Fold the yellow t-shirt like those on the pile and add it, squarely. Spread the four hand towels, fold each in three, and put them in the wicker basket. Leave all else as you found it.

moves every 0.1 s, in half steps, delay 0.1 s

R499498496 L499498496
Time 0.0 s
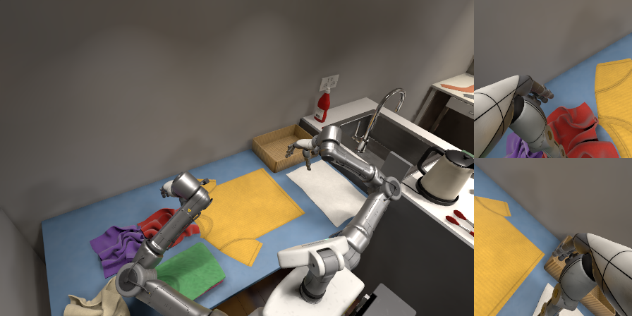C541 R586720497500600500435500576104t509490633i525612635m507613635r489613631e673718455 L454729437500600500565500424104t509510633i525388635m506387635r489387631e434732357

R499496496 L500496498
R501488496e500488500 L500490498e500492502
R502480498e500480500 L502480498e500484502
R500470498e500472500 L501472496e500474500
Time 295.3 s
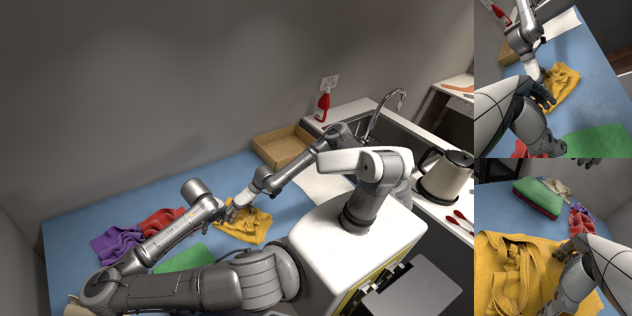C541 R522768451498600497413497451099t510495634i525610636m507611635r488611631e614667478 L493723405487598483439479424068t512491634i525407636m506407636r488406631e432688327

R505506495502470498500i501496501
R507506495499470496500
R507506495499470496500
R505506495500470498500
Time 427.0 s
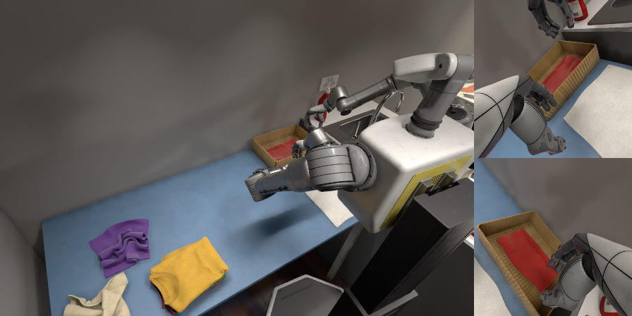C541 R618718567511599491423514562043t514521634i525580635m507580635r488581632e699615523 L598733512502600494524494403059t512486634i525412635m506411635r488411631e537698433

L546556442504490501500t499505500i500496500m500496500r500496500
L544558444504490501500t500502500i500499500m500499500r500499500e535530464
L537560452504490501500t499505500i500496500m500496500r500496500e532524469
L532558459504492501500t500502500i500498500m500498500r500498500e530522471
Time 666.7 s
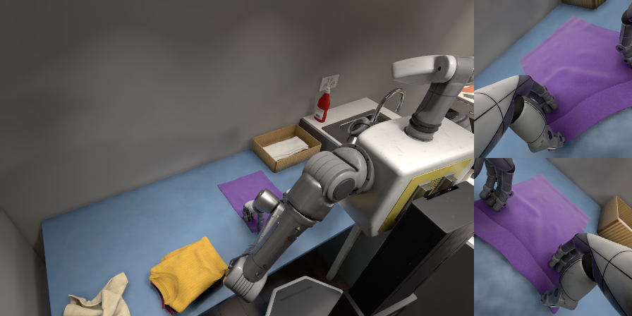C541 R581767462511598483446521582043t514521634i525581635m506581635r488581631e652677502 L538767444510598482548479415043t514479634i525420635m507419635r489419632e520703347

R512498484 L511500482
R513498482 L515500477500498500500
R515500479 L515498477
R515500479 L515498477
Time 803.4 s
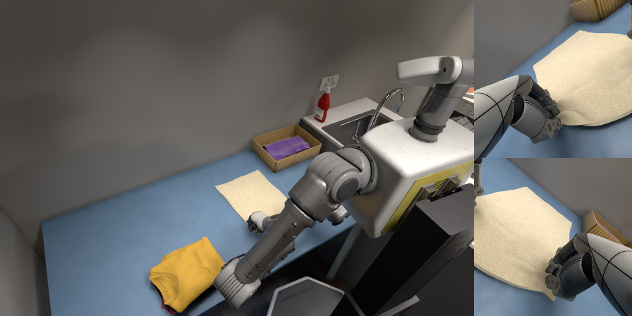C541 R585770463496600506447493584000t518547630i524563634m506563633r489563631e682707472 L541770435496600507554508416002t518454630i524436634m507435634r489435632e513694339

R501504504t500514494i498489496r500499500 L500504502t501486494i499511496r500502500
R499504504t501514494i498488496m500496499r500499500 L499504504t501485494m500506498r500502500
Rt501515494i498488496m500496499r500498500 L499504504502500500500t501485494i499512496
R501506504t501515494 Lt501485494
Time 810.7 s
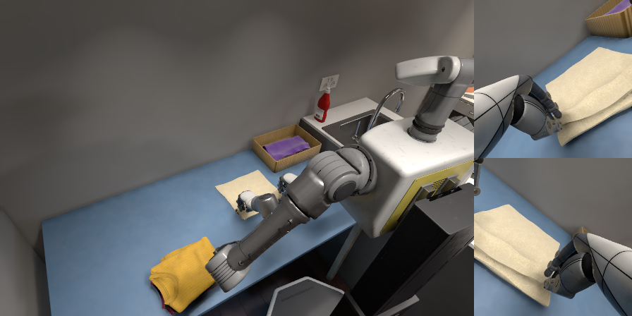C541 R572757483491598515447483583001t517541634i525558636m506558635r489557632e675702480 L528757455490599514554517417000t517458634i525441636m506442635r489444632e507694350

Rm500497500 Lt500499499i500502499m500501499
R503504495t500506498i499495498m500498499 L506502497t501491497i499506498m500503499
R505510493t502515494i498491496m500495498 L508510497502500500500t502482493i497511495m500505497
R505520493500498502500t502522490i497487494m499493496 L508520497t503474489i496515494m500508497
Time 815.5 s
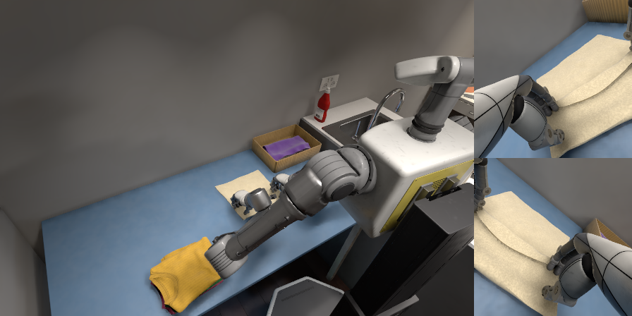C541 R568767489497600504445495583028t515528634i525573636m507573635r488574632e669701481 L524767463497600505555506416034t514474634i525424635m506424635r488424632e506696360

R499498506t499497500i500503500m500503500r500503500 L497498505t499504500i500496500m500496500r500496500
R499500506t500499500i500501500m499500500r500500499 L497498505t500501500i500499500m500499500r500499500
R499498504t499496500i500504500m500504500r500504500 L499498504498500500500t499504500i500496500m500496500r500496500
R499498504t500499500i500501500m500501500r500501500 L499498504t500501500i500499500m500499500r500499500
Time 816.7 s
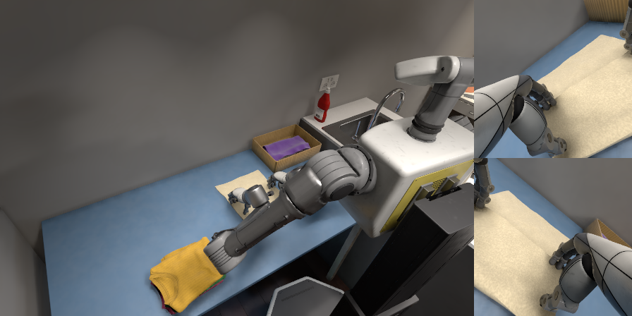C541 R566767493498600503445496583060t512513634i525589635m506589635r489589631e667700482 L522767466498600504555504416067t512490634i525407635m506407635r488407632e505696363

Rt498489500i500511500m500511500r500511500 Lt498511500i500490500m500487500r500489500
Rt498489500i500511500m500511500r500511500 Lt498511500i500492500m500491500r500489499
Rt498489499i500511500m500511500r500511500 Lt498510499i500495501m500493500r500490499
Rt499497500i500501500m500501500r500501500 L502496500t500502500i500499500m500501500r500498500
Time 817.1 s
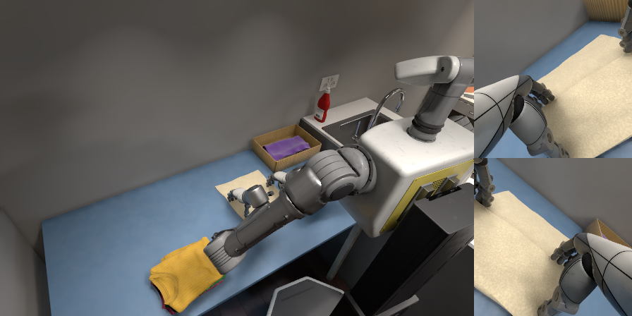C541 R566767492498600503445496583088t510499634i525604636m507603635r489604631e667700482 L522767466498600504555504416097t509505634i525392635m506391635r488393631e505696363

R502490500t500498500i500501500m500501500r500501500 L502488500t500501500i500499500m500499500r500499500
R502480500t500501500 L502478500t500499500i500500499m500501500r500502500
R500472500i500501500 L500472500t501497500i500502500m500503500r500503500
R498470502i500499500m500499500r500499500 L499470504498498498500t500493501i500504501m500503500r500506500
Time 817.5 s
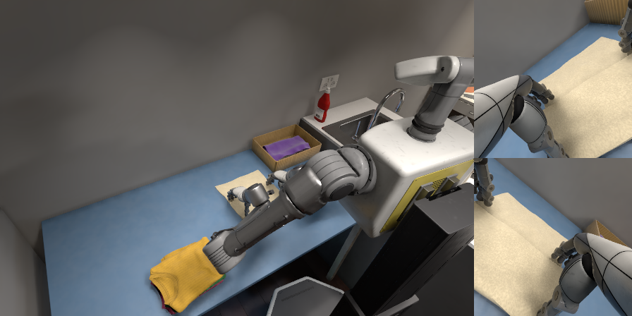C541 R566764493498600503445496584093t510497634i525606636m507605635r489606632e667699483 L521764466497600504555504416100t509507634i525392635m507391635r488391631e504695363

R495474509498500500500t500503500i500496500m500496500r500496500 L495474509t500500499i500501500m500501500r500501500
R492480515t500504501i500498501m500499500r500495500 L490480516t500499500i500503500m500502500r500503500
R486486528t500500499i500500499r500499500e484484517 L482486527t500498499m500505500r500505500
R478488540t500502500i500498500m500497500r500498500e477480520 L474486539t501494500i500505500m500506500r500506500
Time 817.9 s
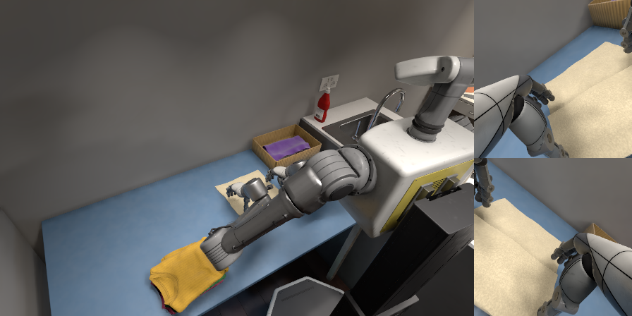C541 R564760495498600502445497584088t510500634i525604636m506603635r489602631e667698485 L520759469498600503555503417093t510504634i525396636m506394635r488395631e502693365

R472488551t501505500i500494500m500495500r500496500e471478519 L467488548t501492500i500507500m500508500r500505500
R466490556i500495500m500494500r500494500e466478517 L464490552t501495500i500505500r500505500
R467492558t501507500i500493500m500495500e466478515 L464492552t501495500i500506500m500505500r500505500
R470494555t501508500i500492500m500494500r500495500e465480512 L465494550t501495500i500505500m500506500r500505500
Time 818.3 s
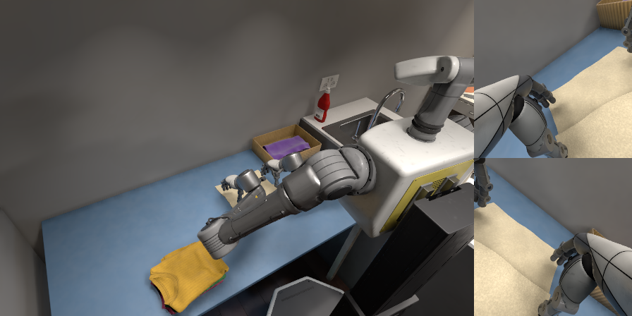C541 R557758506499600502445498584078t511504634i525598636m506599635r489598631e661693489 L512758479499600502555503417077t511496634i525402636m506402635r488403631e499692372

R472498551t502509500i500490500m500492500r500495500e467482507 L467498548t501495500i500507500r500505500
R473502547t501503500i500496500m500494500r500494500e464484504 L469502545t501495500i500504500m500506500r500506500
R475508544502500502500t500503500i500496500m500495500r500495500e464486500 L470506543t501493500i500506500m500505500r500505500
R475510544t500503500i500495500m500495500r500495500e461486496 L472510541m500505500r500505500
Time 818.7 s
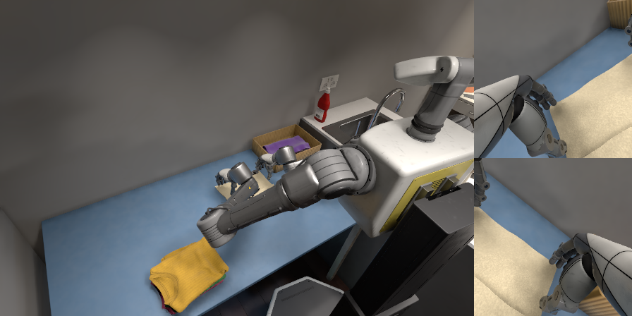C541 R550759517499600502445498583062t512512634i525589636m506591636r489592631e654690491 L504759489499600502555503417065t512490634i525409636m506409635r488409631e498690381

R481512535i500495500m500495500r500495500e467490495 L477512534i500504500m500505500r500505500
R486508525t501503500i500495500m500495500r500495500 L484508527t501496500i500505500m500505500r500505500
R494506513t501504500m500495500r500495500 L492504511t501496500i500505500m500505500r500504500
hold
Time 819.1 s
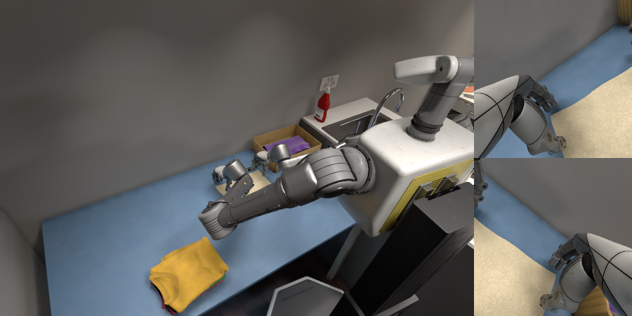C541 R546761524498600502445497584053t513515634i525584636m506585636r489585631e647687490 L500761496499600502555503417053t513484634i525415636m506415635r488415631e499690388

Rt500501500i500498500m500499500 Lt500495500i500503500
Rt500507499i500495499m500497499 Lt501488499i500507499m500504499r500501500
Rt500501500i500499500m500500499 L502498500t500499500i500500499m500501500
R502504500t500501500i500501500m500501500 L502504502i500498500
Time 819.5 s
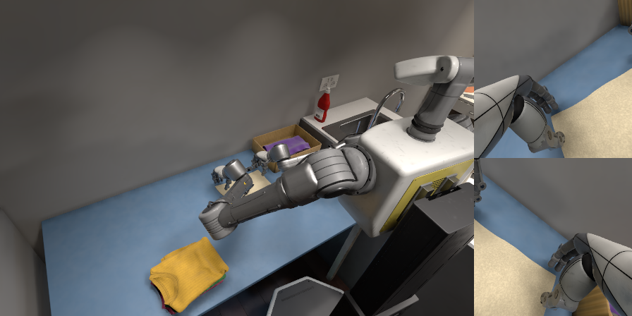C541 R546761524498600503445497584044t514520634i525580635m506581635r489583632e646687490 L499761496498600503555503417039t514476634i525421635m506419635r488417631e499690388

R502512500m500501500 L502512502
R502520500 L504520499500502502500m500499500
R502526500 L504528499
R502524500 L504526501
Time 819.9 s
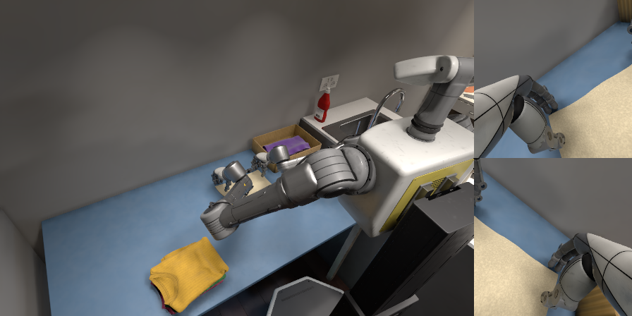C541 R546766525498600503445497584046t513519634i525582636m506582635r489583631e645689488 L500766497498600503555503416046t514480634i525417636m506418635r488417631e501692389

R502518500 L502518500e507506509
R502508502 L502508500502500500500e501500506
hold
R504498499
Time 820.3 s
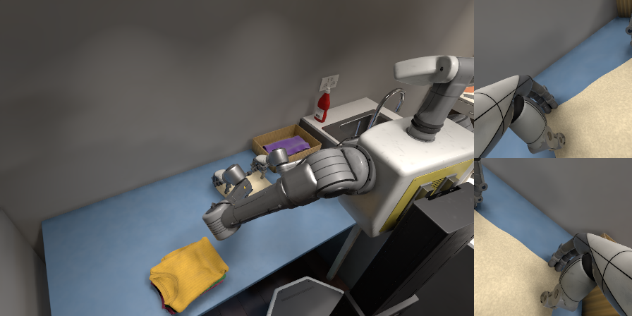C541 R545768525498600503445497583047t513519634i525582636m506582635r489583632e644690486 L499769497498600503555504416046t514480634i525417636m506418635r488417631e502693390

hold
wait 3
R502502498t500501500 L504502497t500501501
R502504500 L504504497
R502504500 L502504500
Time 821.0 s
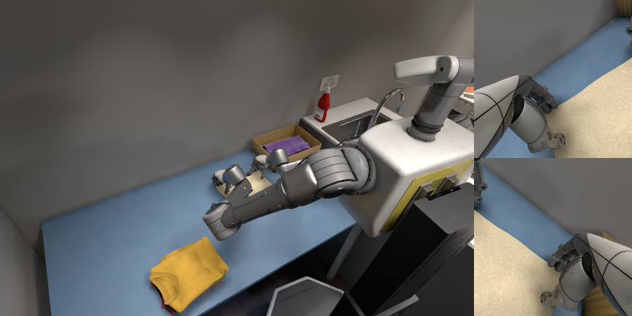C541 R546769525498600503445497584047t513519634i525582636m506582635r489583632e644690486 L500769497498600503555504416046t514480634i525417636m506418635r488417631e502693390

R502506500 L502506500
L502504500
R504504497t500502500i500498500m500498501r500498500 Lt500499500i500501500r500503500
Rt501508499i500495499m500499500r500494500 L504504497t501493499i500504500m500502500r500506500
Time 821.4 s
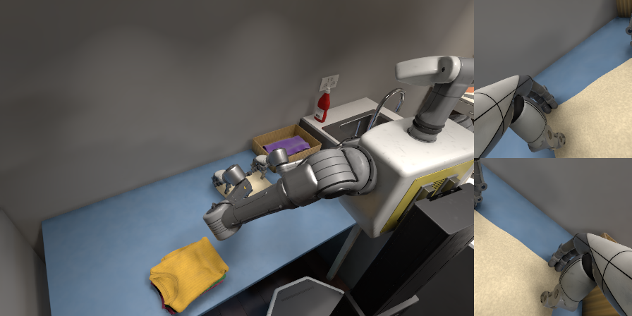C541 R546769525498600502445497584046t513519634i525582636m506582635r489583632e643690486 L499769497498600503555504416046t514480635i525417636m506418635r488417631e502693390

R503504495t501518497i499490498m500496499r500494500 L505504495t501484497i499509499m500504499
R505504495502500502500t502527494i499485497m500493498r500495500 L505504495502500502500t502475494i499513497m500507498r500504500
R505502495t502525493i499487497m500492498r500497500 L503502495t502474492i499514496m500508498r500503500
R505502495t501517495i499489498m500492499r500495500 L503502495t501482495i499511498m500508499r500504500
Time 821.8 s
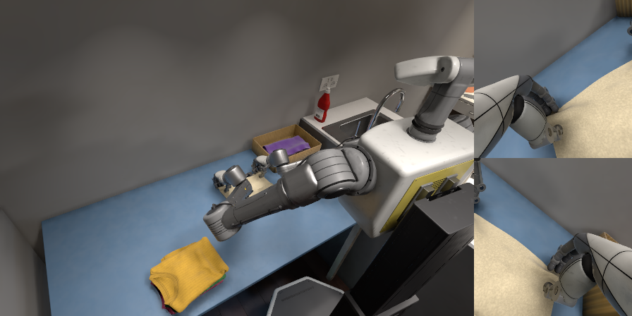C541 R546769524498600503445496583018t517539631i524570633m506576634r489576631e644690486 L500769496498600504554504416020t517462631i524428634m506423634r489423631e502693389

R505502495t499509498i500493499m500494500r500494500 L505500495t500490497i500508499m500506500r500505500
R505500495t498503500r500494500 L507500493t499495499m500505500r500505500
R505502495502500502500t499505499i500493499m500495500r500495500 L505502493t499494499i500509498m500506500r500505500
R505504493t499502500i500495499m500496500r500495500 L503504495500500502500t499497500i499506499r500504500
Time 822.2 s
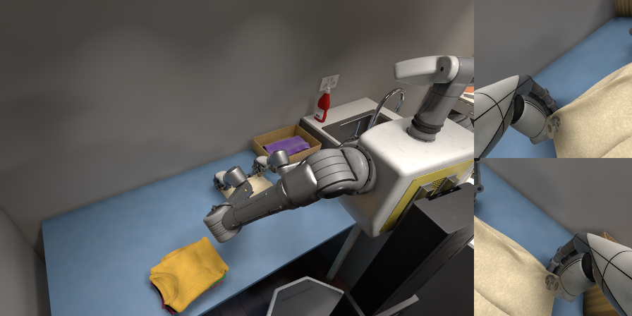C541 R546769524497600504445495583006t518546629i524566633m506570634r489570632e645691485 L500770495497600504555505416006t518453629i524433634m506429634r489429631e502694388

R507504493t499503500i499494499 L503504495t499493498i499508498m500506499r500503500
Rt499501500i499495499m500497500r500496500 L505504493500500500500t499494498r500503500
R505504495t499508498i499491498m500495499 L505504493t500489496i499510497m500507498r500503500
R505504495500500500500t500509497i499490497 L505504495500500500500t500489496
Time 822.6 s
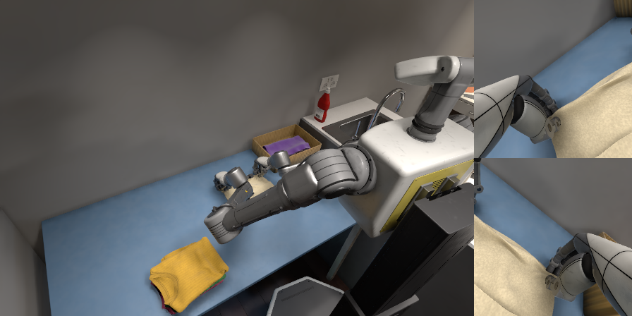C541 R547769523497600505445494583005t518546630i524565634m506568634r489565632e646691485 L501770495497600505554506416006t518454630i524434634m506430634r489433631e503694387

R507504495t500512495i499489496m500494498r500498500 L505504495t500488495i499510497m500508498
R507506495t500513495i499487496m500494498 L505506493500500500500t500488495i499511496r500501500
R507504495500500500500t500513495 L505506493t500488495m500508498r500501500
R507504493t500513495r500499500 L505504493t500488495
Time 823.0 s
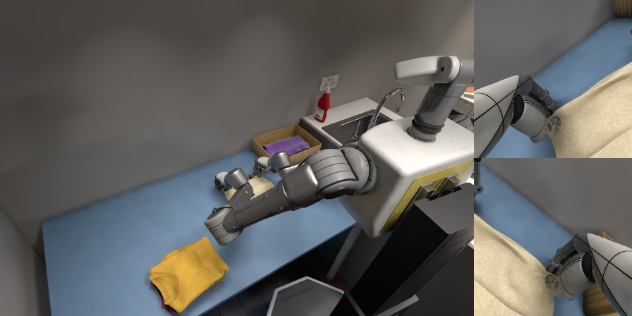C541 R547769522496600505445494583002t518547630i524565634m507566634r489563632e646692485 L501770494496600506554507416004t518453630i524435634m507431634r489435631e503695386

Rt500514494i498486495m499493498r500498500 L505504493500500500500t500488495r500501500
R505506495500500500500t501514494 L505506493t500488495i499512496
R507506495t501514494 Lt500488495m499508498
R507504495t501514494m500493498 Lt500487495
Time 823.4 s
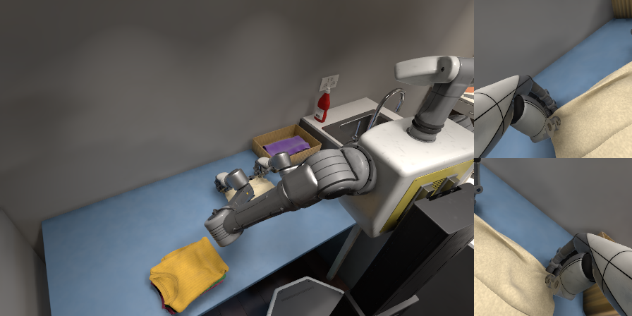C541 R548769522496600506445493583002t518547631i524565635m506566634r489561632e648692485 L502770494496600506554508416004t518453630i524435634m507431635r489436631e503695385

Rt501514494r500499500 L503506495t500487495r500501500
R504506497t501515494i499485495 Lt500487495m500508497
Rt501515493m500493497 Lt500487494i499513496m500509497
Rt501515493 Lt500487494r500501500
Rt501516493m500492497r500499500 Lt500487494
Rt501516493 Lt500486494
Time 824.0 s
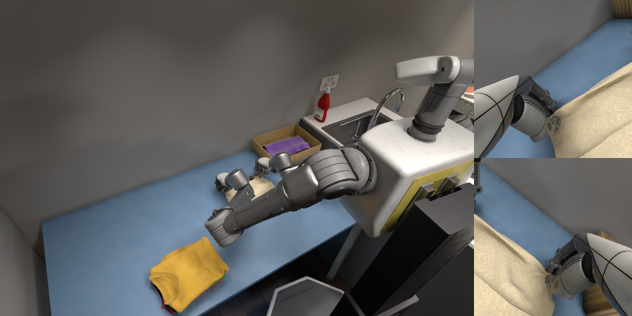C541 R548769522496600506445493583001t518547631i525564635m507565635r489560632e648693485 L502770493496600506554508416003t518452630i524435635m506432635r489438631e503695385

Rt501516493 Lt500486494
Rt501516493i498485495 Lt501486494
Rt501516493 Lt501486494
R504502497500500500500t501516493 L503500495500500500500t501486494
R505490495t501517493m499492497r500499500 L503490495t501486494
R507480493502500502500t501517493i498485494 L505478493500500502500t501486494r500501500
R508470489t501518492m499492497 L507468491503500504500t501486494i498513495m500508497
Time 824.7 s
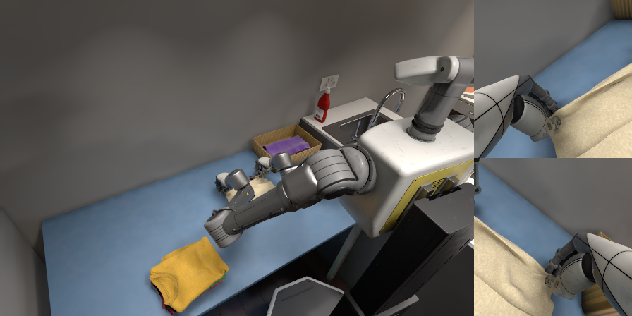C541 R548768521496600506445492583001t518546631i525563635m506564635r489559632e648693485 L502768493496600507554508416002t518452630i525435635m506433635r489438631e503695384

R512466486505500503500t501518492i497485494r500499500 L510464486505500503500t501485494m500508497
R513468482505500503500t501518492 L513468482505500503500t501485494
R517474477505500503500t501518492m500492497 L517474477505500503500t501485494m500508497
R518478475t501518492 L518476475t501485494i499514495
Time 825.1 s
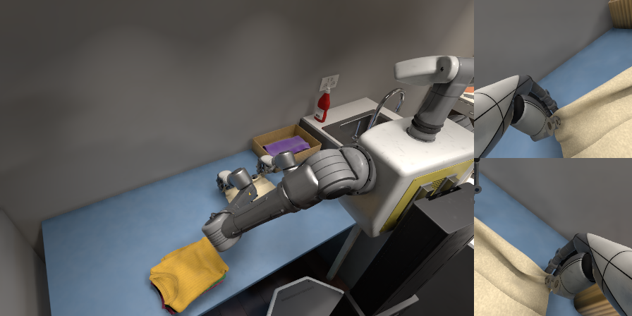C541 R550761518493599510446488583001t518546632i525563635m506564635r489558632e655694487 L504761490493599510554512417001t518452631i524435635m506434635r489439631e502694379

R518480473504500501500t501518492m500492497e519502503 L518480473502500502500t501485494r500501500
R520484473504502501500t501518492e518502501 L518482473504500501500t501485493m500508497
R520488471504502501500t501518492i498485494 L520486471505500503500t501485493i498515495m500509497
R521490468503500504500t501519492 L524490470t501485493r500501500e500500476
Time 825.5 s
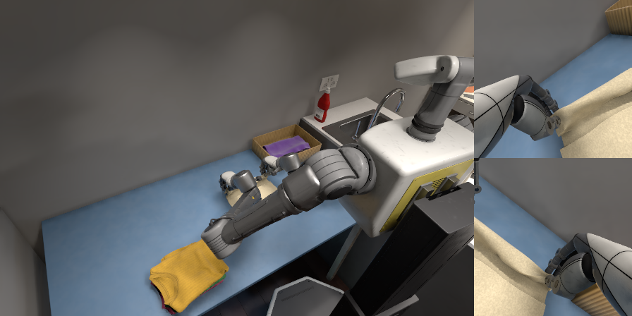C541 R554758512492599513447485583001t518546632i525563635m506564635r489558632e660695487 L508758484492599513554515417001t519451631i525435635m507434636r489440631e502694372

R523494468503500504500t501519492r500499500 L523494468502502502500t501485493e501500478
R523498468502500502500t501519492 L522496470502502502500t501484493i497515494m499509496r500501500e504502475
R521500468504500501500t501519492i497484494m500491496 L521498468505500503500t501484493e510504472
R521502468504500501500t501519492 L521502468505500503500t501484493
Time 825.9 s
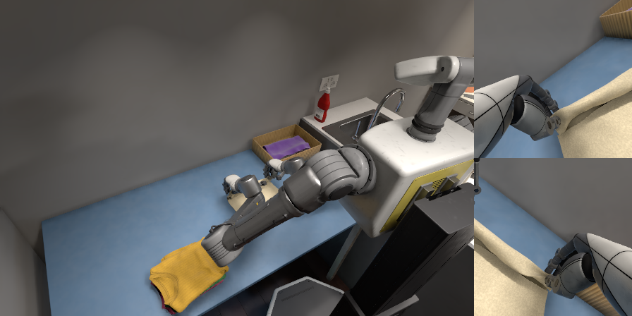C541 R558757506490598515447482583001t518547632i525563635m506564636r489557632e664697485 L512757478490598515553518417001t518452631i525435635m506434636r489441631e503694368

R522504470505502503500t501519492 L523506468505500503500t501484493m500509496
R522510470505502503500t502519491r500499500 L522510470t501484493
R520516473505500503500t502519491i498483493m499490496 L520514473505500503500t501484493
R518522475505500503500t502519491 L516520475505500503500t501484493
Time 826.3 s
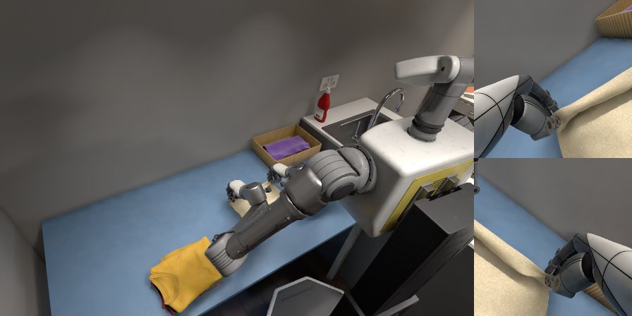C541 R562758500488598518448478583000t518547632i525563636m507564636r489557632e668700482 L516758472488598518553521418000t518451631i525435635m506435636r489441631e506696362

R513522480505500503500t502519491e506510489 L513522482505502503500t501484493
R508520487504500501500t502520491i496484494 L510520486505500503500t501484493
R505514495504500501500t502520491 L507514493504500501500t501484493i498516494
R504508497t502520491 Lt501484493
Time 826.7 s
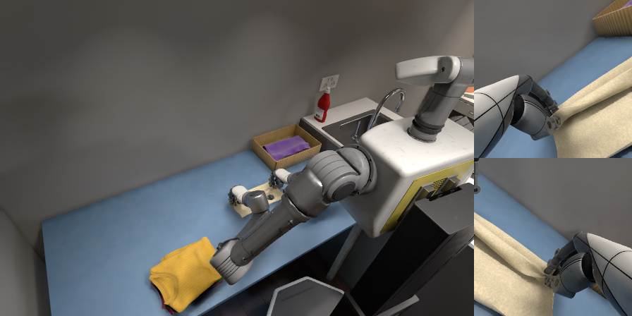C541 R564763497487597521448475582000t518546632i526561636m506563636r489556632e670703479 L518763469486597521552525418000t519451631i525435635m506435636r489441631e510698357

Rt502521491r500499500 L502500500t501484493
Rt502521491m500490496 Lt501484493
Rt502521491 Lt501484493
Rt502519492m500491496 Lt501484493
R504498499498500498500t501511496i498490496m500493497r500502500 L502498500498500500500t501484493
R502498500496500499500t499497501i499499499m500499499r500507500 L502498500496500499500t501486494i498515495
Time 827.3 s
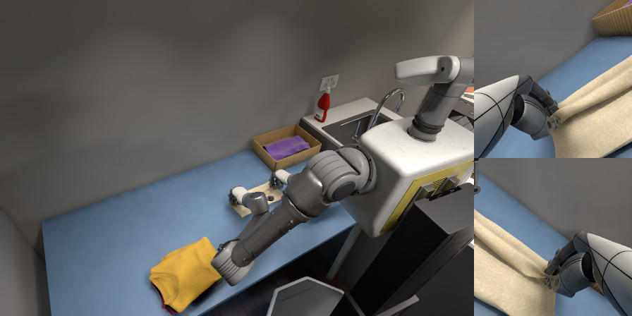C541 R564764497487597521448475582000t518546633i525561636m507563636r489555632e670703478 L518764469487597521552525418000t519451631i525435635m506434636r489441631e510699357

R502498500493500497500t498492502i500502500m500501499r500509500 L502496500495500497500t500495498i498510497m500506498r500498500
R502496500493500495500t499492502m500500499r500506500 L502496500493500495500t498508502i499502499m500501499r500494500
R502494500493500495500t498490501i500506500m500504500r500506500 L500496500491500495500t497514503i499498500m500499499r500492500
R500496500491500495500t499496500i500502500m500501500r500502500 L500496500491500495500t498513503i500498500m500500499r500495500
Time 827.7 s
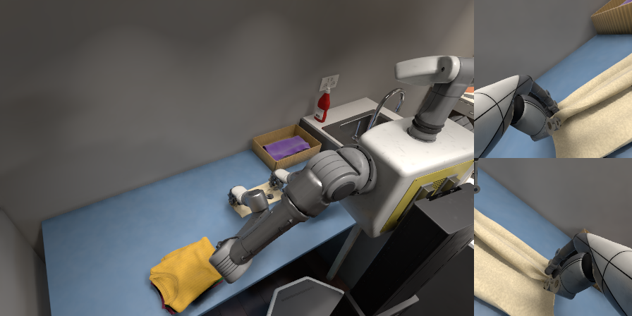C541 R564764497489598517447480583008t516538635i525563636m507563635r489563632e670703479 L518763469489598517553520417006t517457633i525436635m507434636r489437631e509698358

R500496502491500495500t499496499i500504500m500504500r500504500 L500496502491500495500t498513501i500494500m500496499r500494500
R500494502491500493500t500501500i500500499m500501500r500501500 L500494502491500495500t499505500i500497500m500498500r500498500
R502492502491500493500t500497500i500504500m500504500r500504500 L500490502491500495500t499504500i500495500m500495500r500495500e479486520
R500484502491500493500t499494500i500506500m500506500r500506500 L500484502491500493500t500502500i500496500m500496501r500495500
